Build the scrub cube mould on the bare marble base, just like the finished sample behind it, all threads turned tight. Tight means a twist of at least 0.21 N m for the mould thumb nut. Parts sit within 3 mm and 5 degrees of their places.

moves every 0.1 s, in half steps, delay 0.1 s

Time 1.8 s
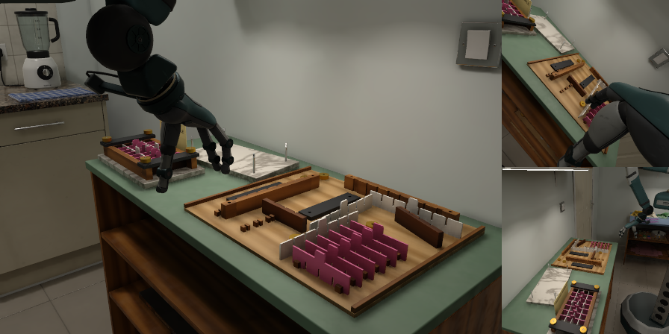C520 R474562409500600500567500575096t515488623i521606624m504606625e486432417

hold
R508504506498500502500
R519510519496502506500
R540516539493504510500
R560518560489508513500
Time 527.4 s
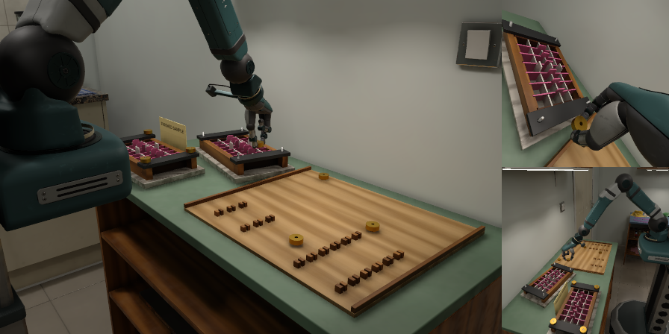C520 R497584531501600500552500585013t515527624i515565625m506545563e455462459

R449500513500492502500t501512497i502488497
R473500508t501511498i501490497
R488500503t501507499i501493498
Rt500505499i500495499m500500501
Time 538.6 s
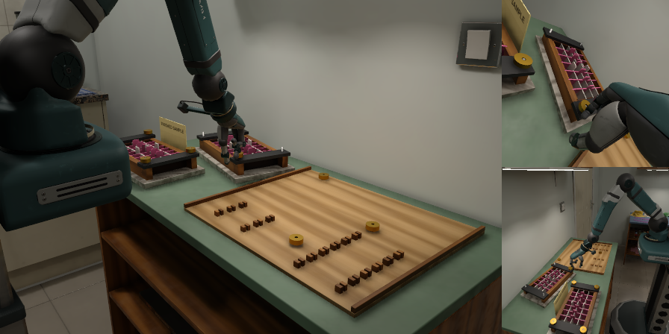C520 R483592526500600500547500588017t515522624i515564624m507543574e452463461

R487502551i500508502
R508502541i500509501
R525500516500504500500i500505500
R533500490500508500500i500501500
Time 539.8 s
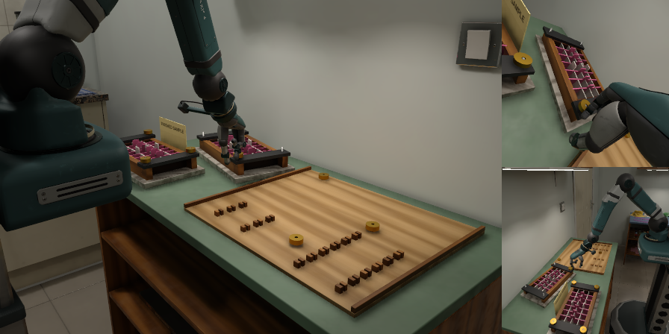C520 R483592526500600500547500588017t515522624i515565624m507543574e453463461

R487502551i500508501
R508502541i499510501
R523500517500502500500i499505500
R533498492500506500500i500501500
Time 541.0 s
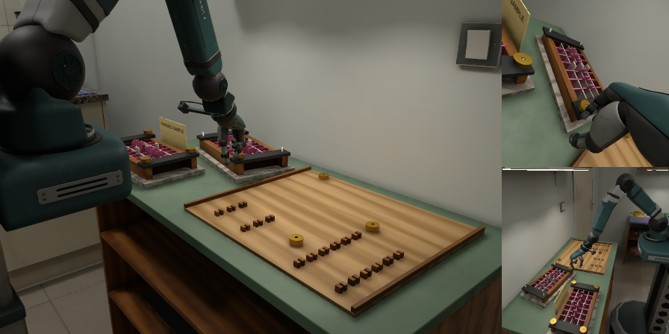C520 R483592526500600500547500588017t515522624i516564624m507543574e453463461

R487502551500492500500i500508501
R499502542i499509501
R503500522
Ri500501500
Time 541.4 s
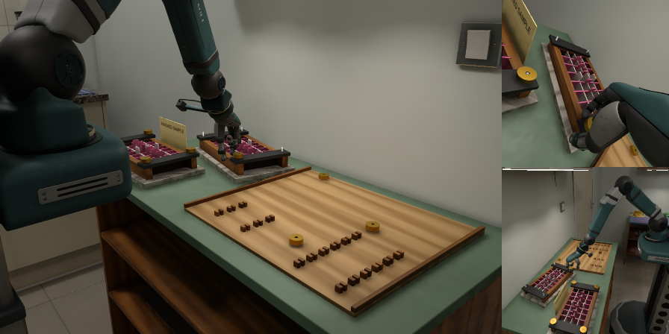C520 R482593534500600500544500590021t515522624i515573625m507543574e452465465

hold
hold
R516500495500504500500
R531498486500506500500
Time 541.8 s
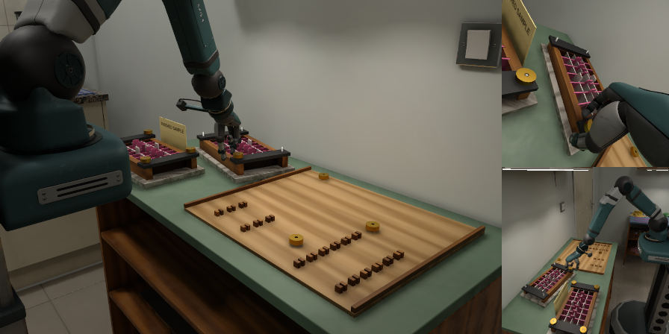C520 R482593534500600500544500590021t515522624i516572625m507543574e452465464

R538498470500510500500
R533498458500510500500
R517500449500508500500i499495500
R499502450i499491499
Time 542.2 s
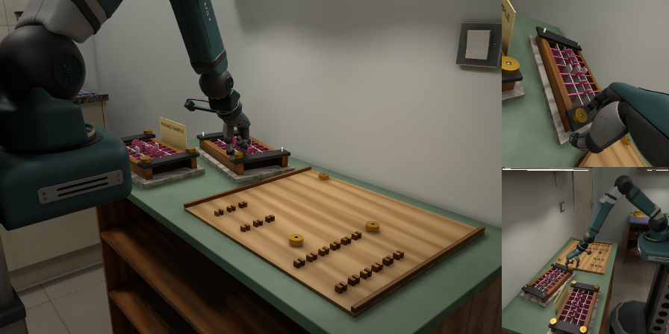C520 R489592527500600501550499587024t515522624i515579626m507543574e455464461

R478502473498498500500i500490499
R466500500498494500500i501493499
R464502526500490500500i500499500
R467502542500490500500i501502501
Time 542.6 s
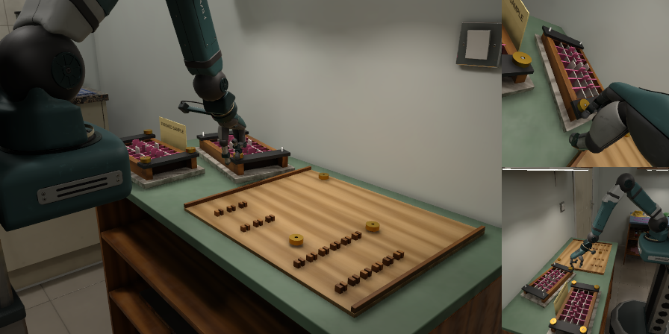C520 R483592525500600500547500588018t515522624i515566624m507543574e453463461

R481502549500492500500i500507502
R501502546i500509502
R520500525500502500500i500505500
R532500500500506500500i500501500
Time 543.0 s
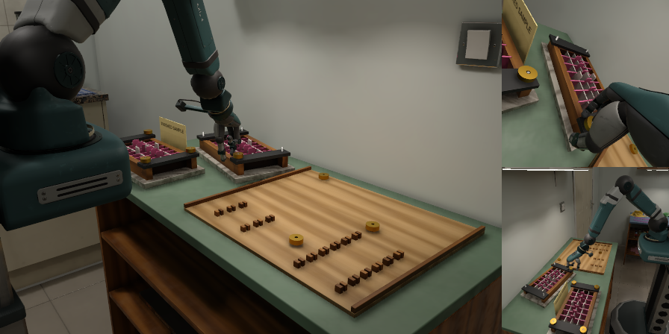C520 R483593534500600500545500590021t515522624i515573626m507543574e452465464

R534500474500508500500
R531500458500510500500
R517500449500508500500i499495499
R501502450i499490499
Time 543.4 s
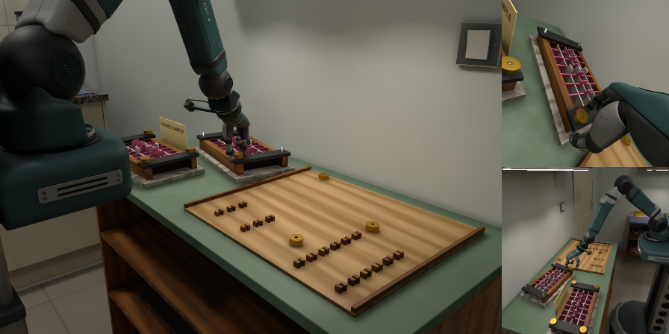C520 R488593527500600500550500587025t515522624i515581626m507543574e455464461

R480500471498498500500i500488498
R466500500500494500500i501492499
R464502526500492500500i500499500
R467502542500490500500
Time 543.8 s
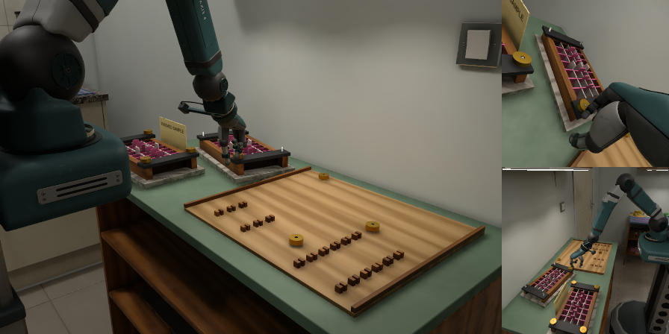C520 R483592526500600500547499588018t515522624i515565624m507543574e453463461

R483502549498492500500i500507501
R501502546i500509501
R520500525500502500500
R532500498500506500500i500502500
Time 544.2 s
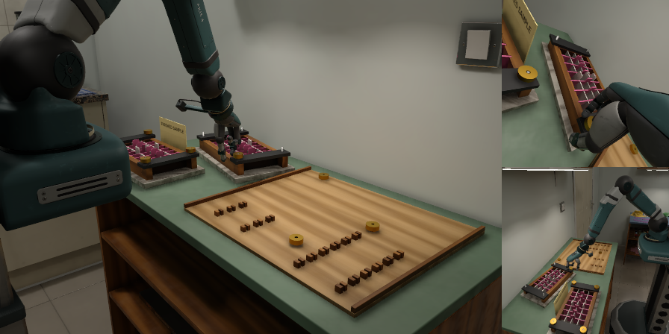C520 R483593534500600500544500590021t515522624i515573625m507543574e452465464

R536498474500510500500i500499500
R531500458500510500500
R517500449500508500500i499495500
R499502450i499490499
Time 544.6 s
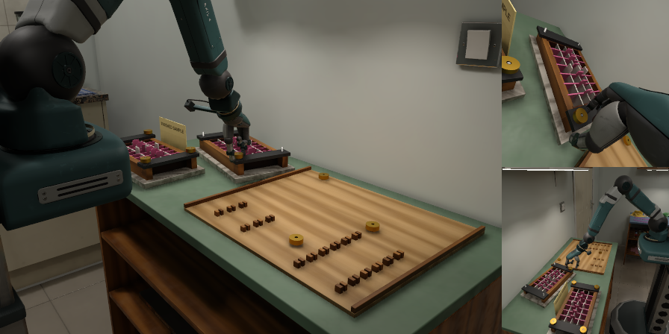C520 R489593527500600500550500587025t515522624i515580626m507543574e455464461

R480500473500498500500i501488499
R468500500500494500500i501493499
R464502526500490500500i500499500
R465502544500490500500i501503501
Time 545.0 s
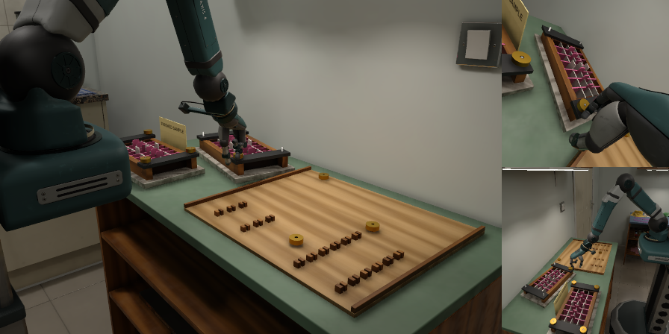C520 R483593525500600500547500588018t515522624i515565624m507543574e453463461

R481502551500492500500i500507502
R501502548i500509502
R522500531500502500500
R535500518500504500500i500501500
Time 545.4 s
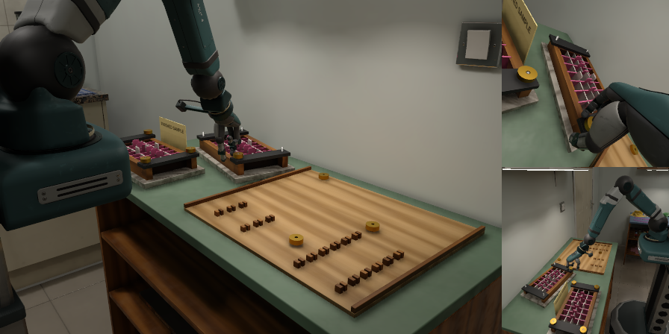C520 R482593534500600500544500590021t515522624i516572626m507543574e452465464

R532498506500506500500
R522498497500502498500
R510500495496490492500
R502500498493478486500
